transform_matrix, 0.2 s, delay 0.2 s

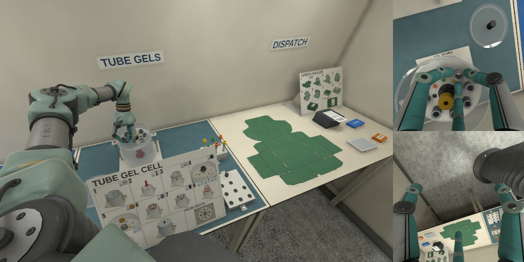R 309 -460 1345, 0 0 -100, 0 100 0, 142, tips 0 -82 147, 71 41 147, -71 41 147. L 385 623 1019, -29 -9 -95, -89 39 23, 24, tips 0 19 146, 18 -9 145, -18 -11 146. Base. Head 33 40. Camera 96 46 1549, 64 41 -65, 54 -84 0
right matrix: -1.000 0.001 -0.002 0.309 0.001 1.000 0.001 -0.460 0.002 0.001 -1.000 1.345; gripper: 0.142; thumb: 0.000 -0.082 0.147; index: 0.071 0.041 0.147; middle: -0.071 0.041 0.147
left matrix: -0.356 -0.890 -0.286 0.385 -0.915 0.394 -0.089 0.623 0.192 0.230 -0.954 1.019; gripper: 0.024; thumb: 0.000 0.019 0.146; index: 0.018 -0.009 0.145; middle: -0.018 -0.011 0.146
base: 0.000 0.000 0.000
head: 0.572 0.700

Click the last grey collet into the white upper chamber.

right matrix: -1.000 0.001 -0.002 0.309 0.001 1.000 0.002 -0.460 0.002 0.002 -1.000 1.345
left matrix: -0.355 -0.890 -0.285 0.384 -0.915 0.394 -0.090 0.623 0.192 0.229 -0.954 1.019; gripper: 0.031; thumb: 0.000 0.023 0.147; index: 0.021 -0.014 0.146; middle: -0.020 -0.011 0.146
